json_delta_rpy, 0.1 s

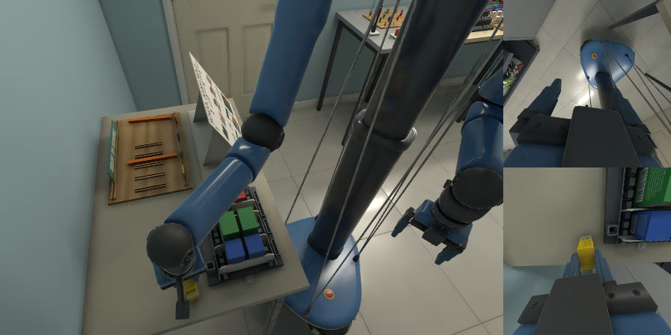R 559 -151 100, -5 -10 -99, -91 42 0, 29. L 150 223 153, 0 0 -100, 0 -100 0, 94. Base. Camera 645 98 762, -51 -41 -76, -65 76 3

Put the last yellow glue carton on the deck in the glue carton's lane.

{"right": {"position": {"x": -0.6, "y": -0.5, "z": 2.0}, "grip": 0.28}}
